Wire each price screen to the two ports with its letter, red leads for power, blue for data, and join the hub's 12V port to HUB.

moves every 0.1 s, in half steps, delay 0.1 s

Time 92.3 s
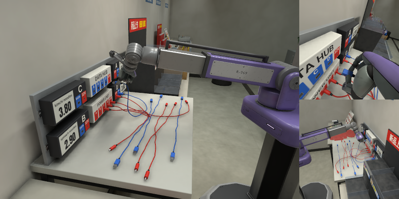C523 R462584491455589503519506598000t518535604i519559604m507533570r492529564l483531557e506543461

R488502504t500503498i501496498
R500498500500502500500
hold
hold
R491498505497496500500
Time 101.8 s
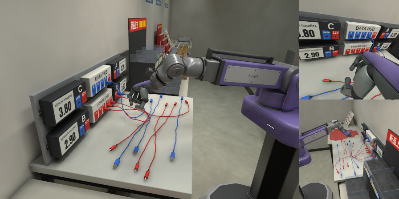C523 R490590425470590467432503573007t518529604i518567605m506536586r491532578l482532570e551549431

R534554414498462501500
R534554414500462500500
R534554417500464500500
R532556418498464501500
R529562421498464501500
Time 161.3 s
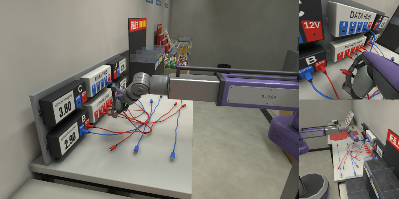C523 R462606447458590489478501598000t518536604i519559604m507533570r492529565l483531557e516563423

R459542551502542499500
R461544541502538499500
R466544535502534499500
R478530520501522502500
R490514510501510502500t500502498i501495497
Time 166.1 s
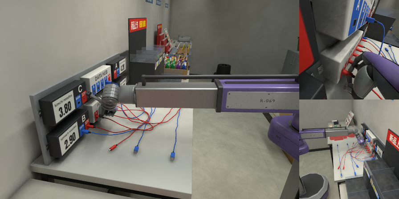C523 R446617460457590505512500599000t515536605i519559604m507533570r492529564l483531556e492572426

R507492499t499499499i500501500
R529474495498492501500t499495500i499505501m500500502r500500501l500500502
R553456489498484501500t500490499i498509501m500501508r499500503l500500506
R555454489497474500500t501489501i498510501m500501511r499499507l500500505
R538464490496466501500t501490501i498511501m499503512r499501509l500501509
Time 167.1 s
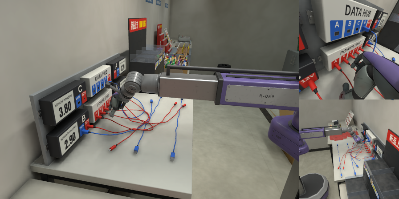C523 R459606454459590486476504597028t515515608i516580608m506536585r492531576l482531565e515562430

R533494458496462498500t502489509
R532494457496462498500t502489505i501507503
R531494455494462499500t501488502i500510498
R531494455494462499500t501488501i500511497
R531494455496462498500t500492500
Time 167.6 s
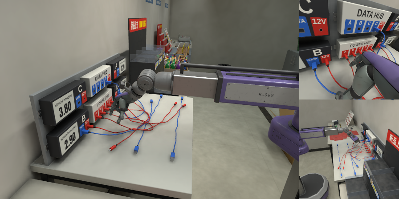C523 R468605442468589469443508582056t517496622i516597621m506536587r491531578l482532570e529560431

R530494458496462498500t498496500
R530496458496460498500
R530500458496460498500
R530506458496462495500
R527514460496462495500
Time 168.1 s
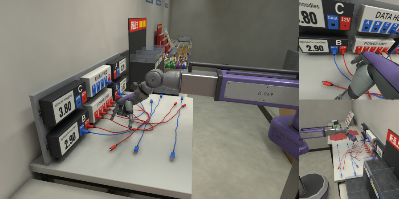C523 R476605430482589458419511558065t515490622i515603619m506536587r491531578l482532570e535559432

R526520462496462495500
R526528462498460497500
R524534463498462497500
R520534471498468497500
R514530479498476497500
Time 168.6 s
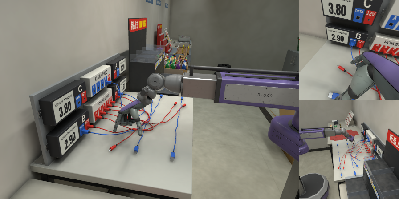C523 R483612420500588453405515528065t515490622i515603619m506536587r491531578l482532570e535565433

R508518488499486498500
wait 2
R501498502
hold
R497506502
R490516503
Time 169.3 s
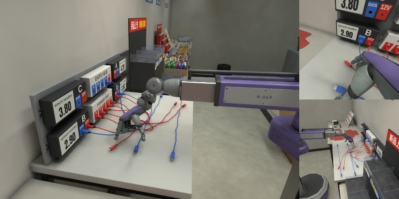C523 R485615418505588453403516520065t515490622i515603619m506536587r491531578l482532570e534567433

R485524504
R490526503
R494526502
R498522501
R509516498
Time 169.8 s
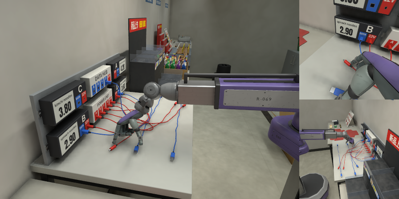C523 R482621419505588453403516520065t515490622i515603619m506536587r491531578l482532570e532572434

R526506494
R531492494t500504499i500497501
R520476497500498500500t500507500i500494502
R501468502500502503500t500510500i500491503
R488470507499510506500t500510500i500490503
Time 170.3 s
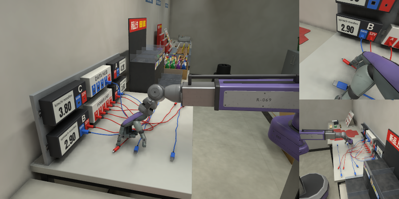C523 R486620418505588453403516519058t515495622i516599620m506536587r491531578l482532570e536570433

R479484509503520510500t500510497i500490497
R476502511506526513500t500510491i500489491
R477514510504526515500t500510487i500489485
R482516509503524513500t500509488i501489486
R489510506505516509500t501509491i501490491
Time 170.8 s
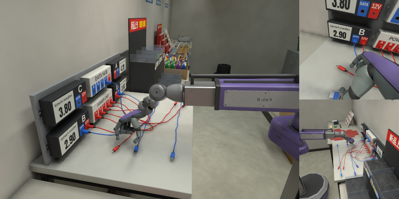C523 R480619420488589455407506537033t515511612i515582611m506536587r491531578l482532570e538573429

R494504502t501509494i501490497
R498500501501502502500t502510496
Rt501511498i500495500
R503498500t501504499i501495500
Rt500502499i501496499
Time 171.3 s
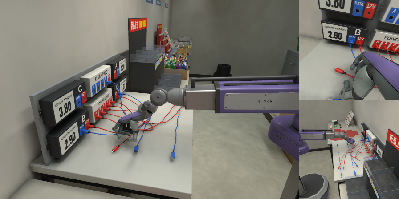C523 R479620421483589458409503542013t517526605i517570606m506536587r491531578l482532570e538574428

hold
Rt500502500
R493504495500502500500t500501500
R476518483500506500500i500497499m500500499r500500498l501500499
R466532473500508500500t500501500i500499500m500501500r500500499l501500500
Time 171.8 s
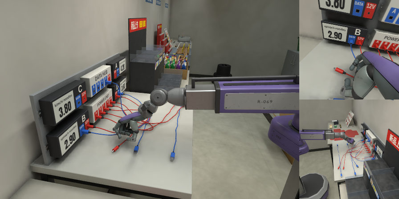C523 R478621420483589458409502542009t517527604i518567605m506536587r491531578l482532570e538574428

R470540475500506500500i500499500m501500500
R481536482i499501501m500500501
R491518492t500501500
R500506497
Ri500501501
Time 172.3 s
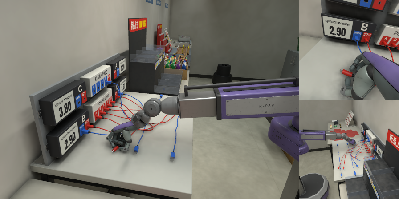C523 R472628416481589459411502546007t517529604i518565604m506536587r492531578l482532570e532581423

Rt500502500i500498500
Rt500505500i500496500
Ri500496500
Ri500496500
Rt500502500i500496500
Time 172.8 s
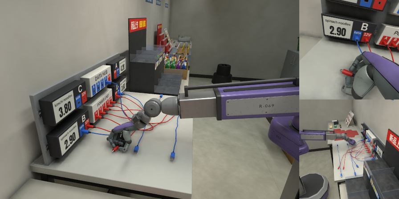C523 R472628415481589459411502546001t517533604i518562604m506536587r492531578l482532570e532581423

Ri501496499
R500500500t500502500i501496499
Rt500499499i500499499m500500499
Rt500502498i500497498m500499497r500499498l500500499
Rt501505497i501495497m500498496r500499496l501499496
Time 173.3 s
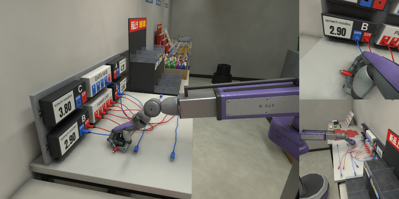C523 R472629415481589459411503546000t518534603i519559604m506536586r492531578l482532570e532581423

Rt501504498i501496498m500498496l502499496
R503500500t500502500i500497499m500498496r500499496l502500496
Rm500498496r500499496l501500496
Rm500499496r500499496
Rm500499496r500499496l500500497
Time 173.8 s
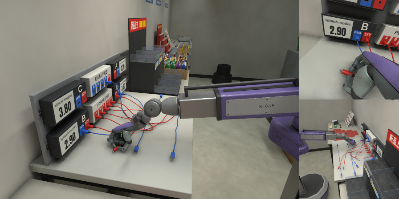C523 R472629415481589459411502546000t518536604i519559604m506533579r492530572l483531563e532581423

Rt500503498i501495498m500499496r500499496l501500497
Rm500499496r500499496l501500497
Rt500504498i501494497m500499496r500499496l501500497
Ri501493497m500499496r500499496l500500497
R501498502500502500500m500500496r500500496
R501476502500506500500
R500448503500514500500m500501498
